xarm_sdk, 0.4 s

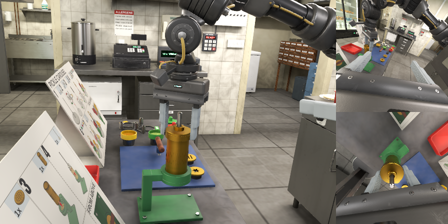R 612 -156 203, 0 0 -100, 78 -63 0, 58. L 447 83 329, 7 -99 -15, -99 -8 8, 110. Camera 836 415 431, -31 -91 -29, -95 31 5
right.set_servo_cartesian([611.9, -156.2, 202.6, -179.9, 0.1, 51.1])
right.set_gripper_position(447)
left.set_servo_cartesian([446.8, 83.1, 329.5, 150.4, -80.4, -55.9])
left.set_gripper_position(850)

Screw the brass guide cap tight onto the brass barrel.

right.set_servo_cartesian([612.2, -156.2, 202.4, -179.9, 0.1, -6.5])
right.set_gripper_position(370)
left.set_servo_cartesian([446.8, 83.3, 329.3, 150.3, -80.4, -55.8])
